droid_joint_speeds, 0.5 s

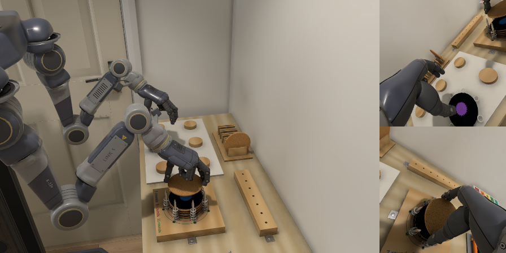R joints -18 21 2 111 -17 -98 21, 482 -136 121, 0 0 -100, 98 -22 0, 94, tips 15 -7 124, 24 100 126, 6 102 125, -10 42 59, -21 40 53. L joints 39 13 -27 123 32 -92 -20, 438 186 142, 13 -11 -99, -90 41 -16, 78, tips 15 0 124, 24 -93 126, 6 -93 125, -10 -41 66, -22 -39 60. Torso joints 581. Base. Camera 402 -830 704, 12 86 -50, 99 -15 -3

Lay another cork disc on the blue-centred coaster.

[0.00, 0.00, 0.00, 0.00, 0.00, 0.00, 0.00, 0.18, 0.000, 0.000, 0.000, 0.000, 0.000, 0.000, 0.000, 0.000, 0.000, 0.000, 0.000, 0.000, 0.000, 0.000, 0.000, -0.07, -0.07, -0.10, -0.05, -0.42, -0.07, 0.16, 0.01, 0.000, 0.015, 0.000, 0.000, -0.014, 0.000, 0.000, -0.015, 0.000, 0.000, 0.000, 0.000, 0.000, 0.000, 0.000, 0.000, 0.000, 0.000, 0.000]
